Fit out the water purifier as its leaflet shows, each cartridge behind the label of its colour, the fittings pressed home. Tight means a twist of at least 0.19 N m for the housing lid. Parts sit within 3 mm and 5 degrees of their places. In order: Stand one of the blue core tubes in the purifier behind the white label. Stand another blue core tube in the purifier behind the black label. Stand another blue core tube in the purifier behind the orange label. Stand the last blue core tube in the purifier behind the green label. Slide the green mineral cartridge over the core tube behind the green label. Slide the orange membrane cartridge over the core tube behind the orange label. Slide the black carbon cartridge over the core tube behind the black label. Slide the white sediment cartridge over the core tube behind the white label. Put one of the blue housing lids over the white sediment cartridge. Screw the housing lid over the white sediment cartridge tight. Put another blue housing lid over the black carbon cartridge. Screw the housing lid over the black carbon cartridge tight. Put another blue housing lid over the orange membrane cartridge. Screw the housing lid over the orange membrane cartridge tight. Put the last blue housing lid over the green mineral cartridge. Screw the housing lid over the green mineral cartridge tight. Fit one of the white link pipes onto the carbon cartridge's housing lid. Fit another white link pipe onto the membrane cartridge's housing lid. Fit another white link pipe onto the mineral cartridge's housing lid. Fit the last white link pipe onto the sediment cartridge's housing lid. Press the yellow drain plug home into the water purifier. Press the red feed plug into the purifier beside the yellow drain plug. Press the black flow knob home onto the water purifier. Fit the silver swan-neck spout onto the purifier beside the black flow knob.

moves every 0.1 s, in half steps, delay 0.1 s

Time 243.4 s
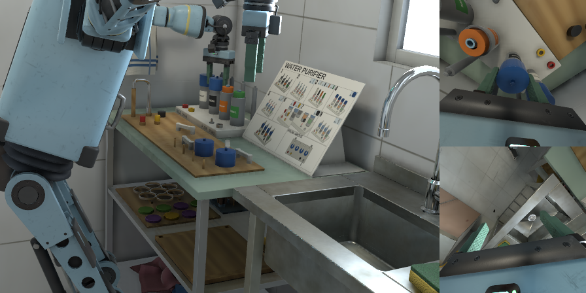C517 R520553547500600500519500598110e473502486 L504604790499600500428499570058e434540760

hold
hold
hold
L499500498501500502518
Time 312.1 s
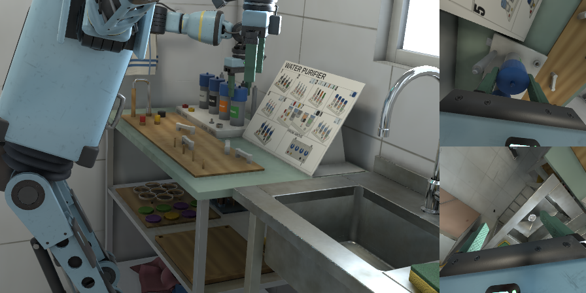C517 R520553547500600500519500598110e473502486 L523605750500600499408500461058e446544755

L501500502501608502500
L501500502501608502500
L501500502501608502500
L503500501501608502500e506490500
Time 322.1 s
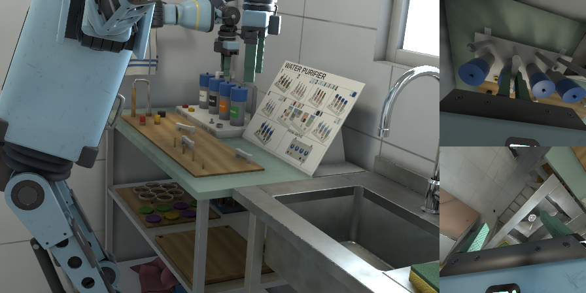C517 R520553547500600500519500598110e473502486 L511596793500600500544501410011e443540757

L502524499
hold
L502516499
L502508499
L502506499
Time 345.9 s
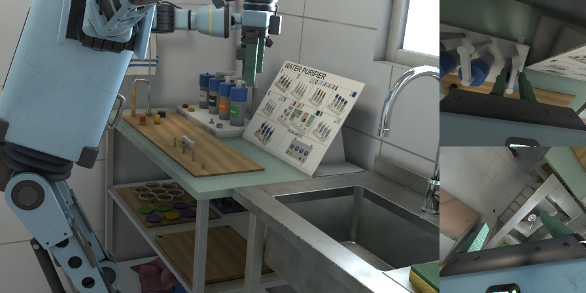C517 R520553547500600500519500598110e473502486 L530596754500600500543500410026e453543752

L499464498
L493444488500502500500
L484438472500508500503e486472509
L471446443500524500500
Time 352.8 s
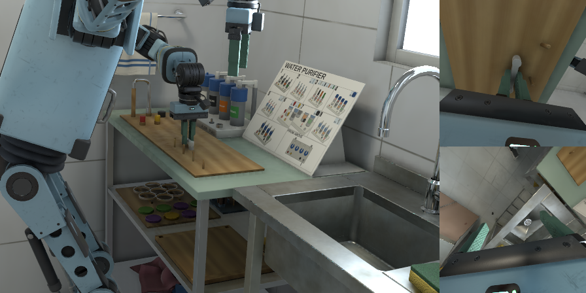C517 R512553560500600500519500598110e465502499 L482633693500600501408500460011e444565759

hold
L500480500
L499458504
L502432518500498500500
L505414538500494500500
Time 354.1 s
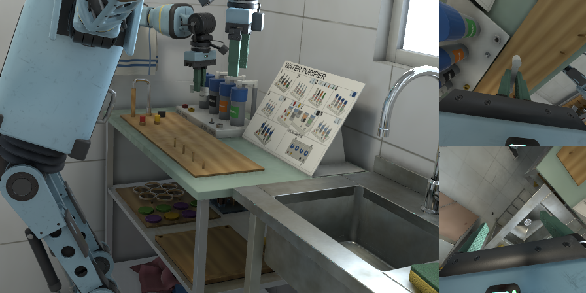C517 R512553560500600500519500598110e465502499 L490597739500600500446500416011e420541774

L518468625500440500500
L518468625502440499500
L518470625502442499500
L518470625500442500500e506486500
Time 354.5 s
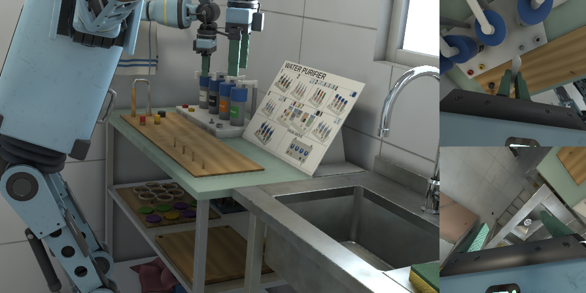C517 R512553560500600500519500598110e465502499 L494590766500600500488500401011e417539775

L518470625500444500500e523484498
L517470624502446499500
L516476615502454499500
L516480609503462501500
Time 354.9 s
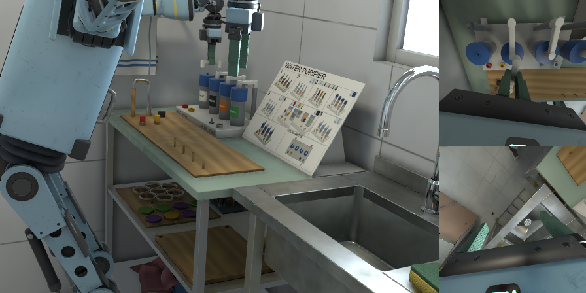C517 R512553560500600500519500598110e465502499 L498584793501600499528499404011e423536774

L516490598503472501500
L516502586502482499500
L510518564502490499500
L506532534
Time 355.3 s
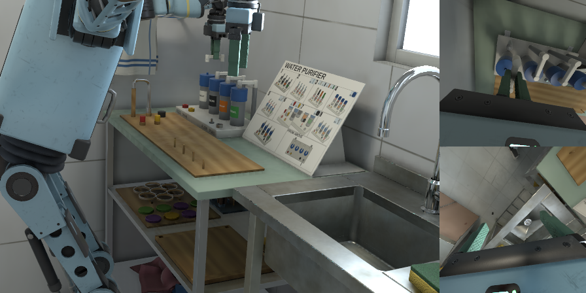C517 R512553560500600500519500598110e465502499 L501584811501600499543499410011e436535770

L505534513
L503524503503502501500
L503510501
L500504500
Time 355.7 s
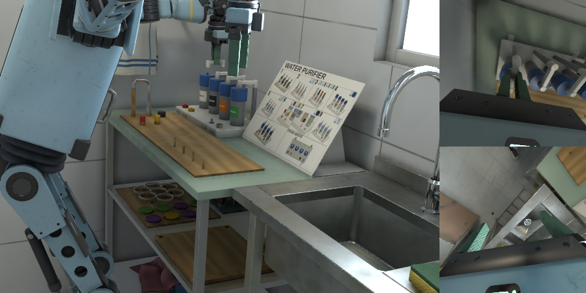C517 R512553560500600500519500598110e465502499 L502589813500600500543500410011e438537769

hold
hold
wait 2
L499514498501500502500
L499528498499498504500
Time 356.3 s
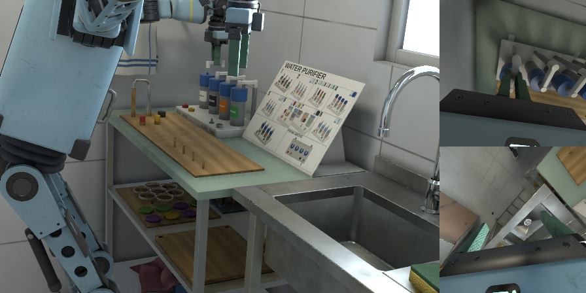C517 R512553560500600500519500598110e465502499 L502590813500600500543500410011e438537769

L500532500
L500524500
L500516500
L500510500
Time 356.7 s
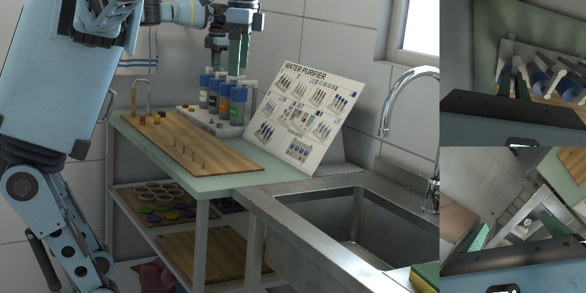C517 R512553560500600500519500598110e466502499 L501595813498600500544501410011e439539768

hold
hold
L500514500
L500520500
L500524500
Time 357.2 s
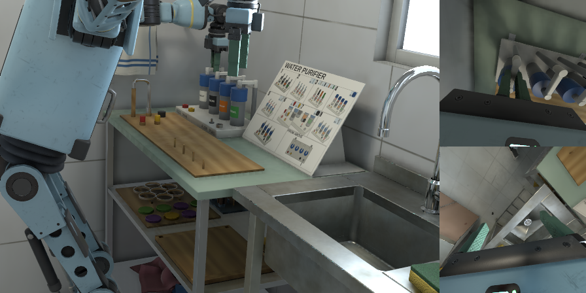C517 R512553560500600500519500598110e465502499 L501596813499600500544501410011e439540768

L500524500
L500526500
L500524500
L500516500
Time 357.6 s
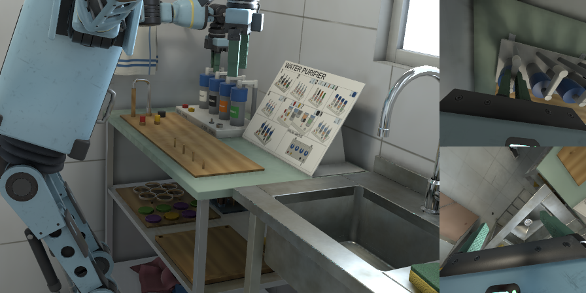C517 R512553560500600500519500598110e466502499 L501596813499600500544501410011e440540768

L500510500
L500508500
hold
hold
hold
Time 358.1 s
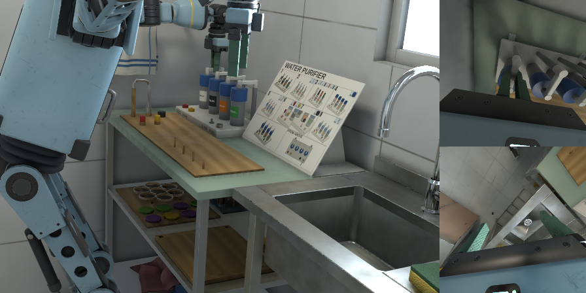C517 R512553560500600500519500598110e465502499 L501596813499600500544501410011e439540768

L500502500
L499498498
hold
L499496498
hold
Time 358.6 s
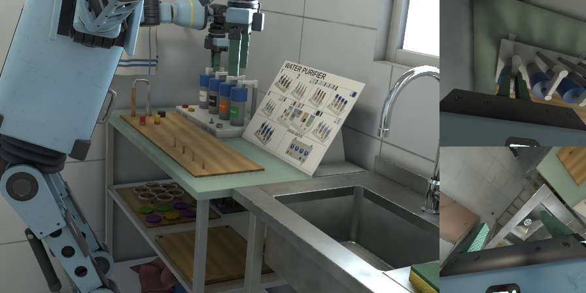C517 R512553560500600500519500598110e465502499 L501596813498600500544501410011e439540769

hold
L500498500
L500500500500500500515
hold
L500502500
hold
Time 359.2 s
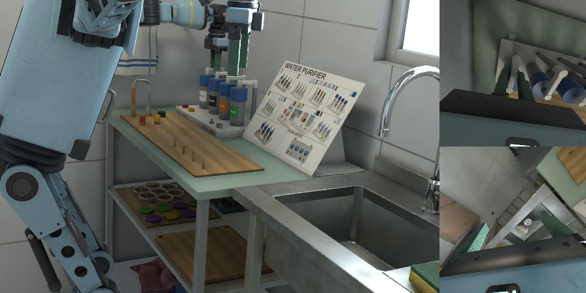C517 R512553560500600500519500598110e465502499 L501595813499600500544501410026e439539768

hold
hold
L499482498
L499464498
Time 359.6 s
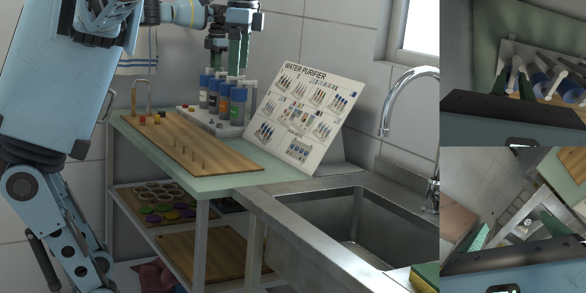C517 R512553560500600500519500598110e465502499 L501596813498600500544501410026e439539769

L490458495501496497500
L480466490502494495512
L470480487501494496500
L471494485501494497500
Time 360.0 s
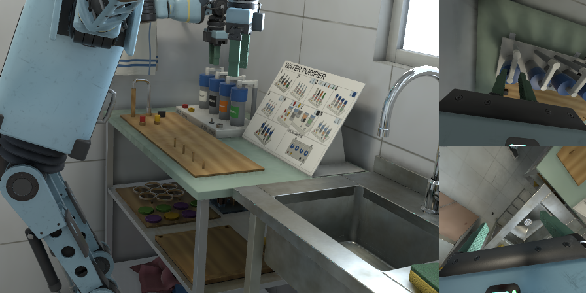C517 R512553560500600500519500598110e465502499 L499587812501600502546501411034e430537772

L482502492
L494502496
hold
hold
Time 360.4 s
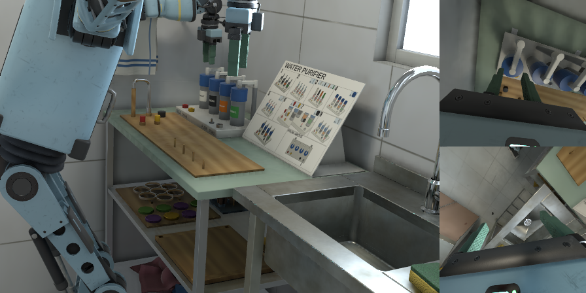C517 R512553560500600500519500598110e465502499 L495587810502600502548501412038e426537773

hold
hold
B500498500
B501493500
B503486500
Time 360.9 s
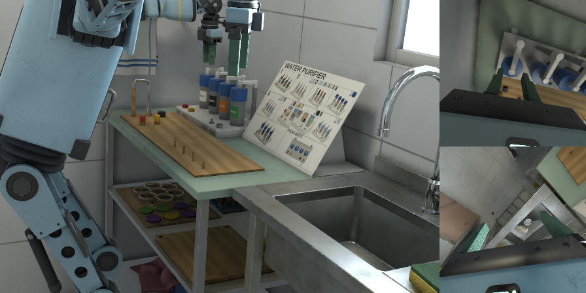C517 R513553560500600500519500598110e466502498 L496588809502600502548501412038e426537772

B504478500
B505472500
B506469499
B506468499
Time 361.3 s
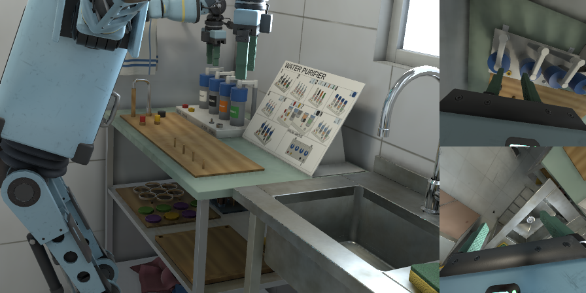C517 R518553549500600500519500598110e471502488 L501587798502600502548501412038e431537762

B506468500
B505471500
B504476500
B503481500
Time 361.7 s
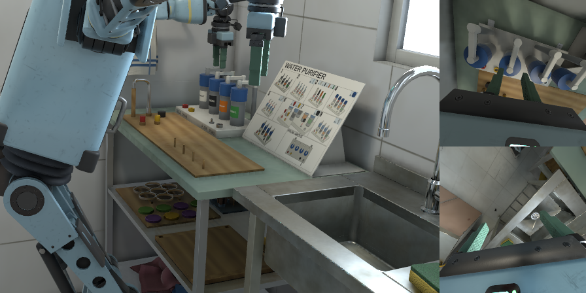C517 R523553536500600500519500598110e476502476 L506587786501600502548501412038e437537750

B502488500
hold
hold
hold
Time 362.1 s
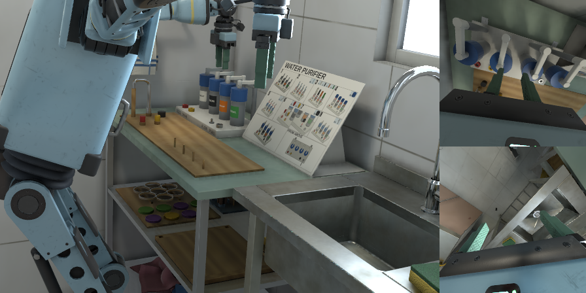C517 R524553534500600500519500598110e477502473 L508587784502600502548501412038e438537747

hold
hold
hold
hold
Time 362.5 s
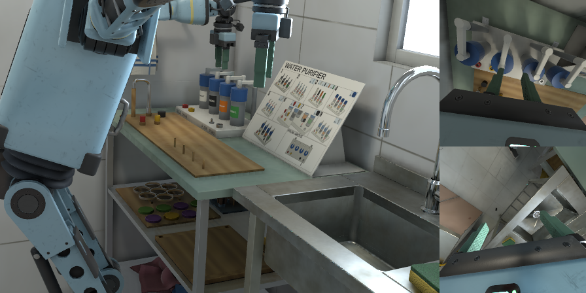C517 R524553534500600500519500598110e477502473 L507587784502600502548501412038e438537747

hold
L485504493
L466510482501498497500
L442516474504490494500
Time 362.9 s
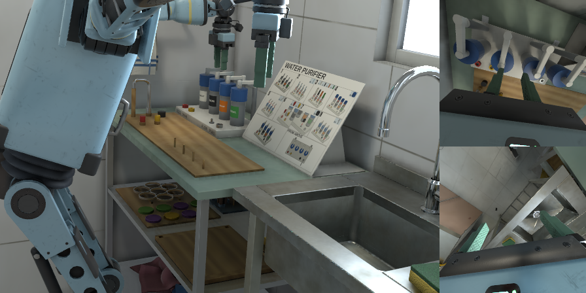C517 R524553534500600500519500598110e477502473 L504588782502600502548501413038e432538749

L424522466507482489500
L412526457508478487500
L405528454511474483500
L400532453513470483500
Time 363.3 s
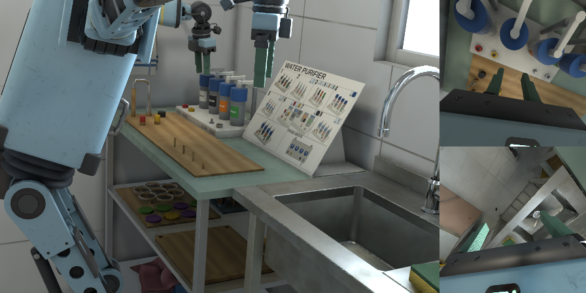C517 R524553534500600500519500598110e477502473 L486594774511599510562501421038e404533750

L396536453515468482500
L397544450514468484500e392452460
L400552453514472486500e410462458
L416564460511478490500
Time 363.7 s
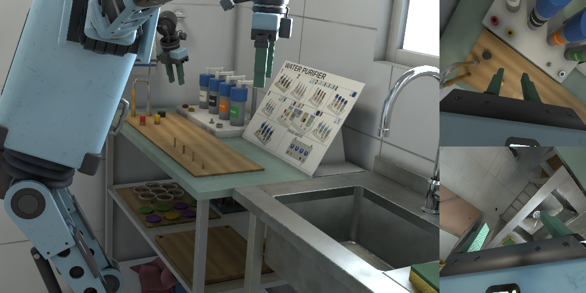C517 R524553534500600500519500598110e477502473 L463603764519595525578501438038e381523742

L431576468506486494500
L458570479503492497500
L482558492
L497538499500500500500
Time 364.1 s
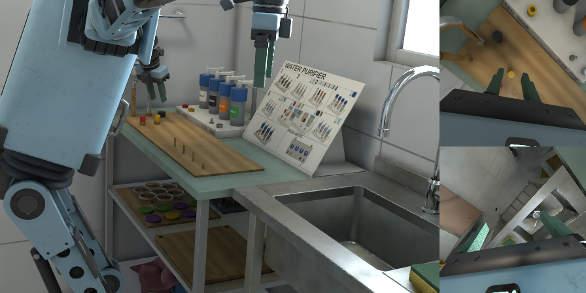C517 R524553534500600500519500598110e477502473 L453618759520593530583500444038e378522740

L500520500
L499510498
hold
hold
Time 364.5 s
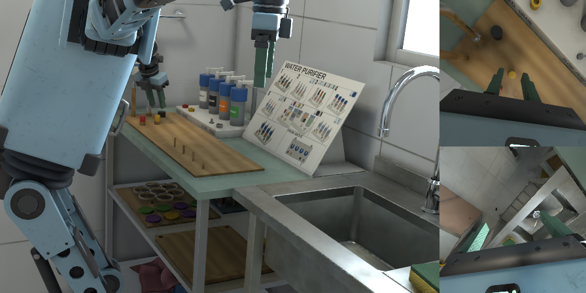C517 R524553534500600500519500598110e477502473 L453621759520593530582500443038e379522741

hold
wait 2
L501518497
L501538496
L501544497
